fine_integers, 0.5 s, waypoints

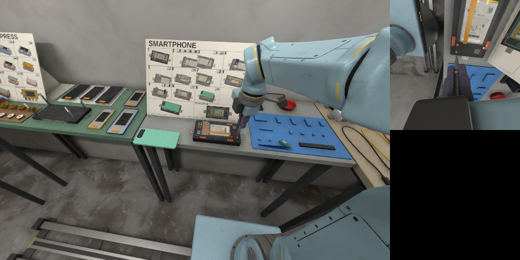R 381 91 102, 0 0 -100, 94 33 0, 7. Base. Head 8 46. Camera 20 196 427, 69 10 -72, 14 -99 0
38120,9146,10151,-18100,-25625,-14,696,0,0,0,1405,8022

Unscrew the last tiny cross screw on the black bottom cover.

38147,9518,10142,-27972,-14378,19,2,1,-13,0,1402,8025
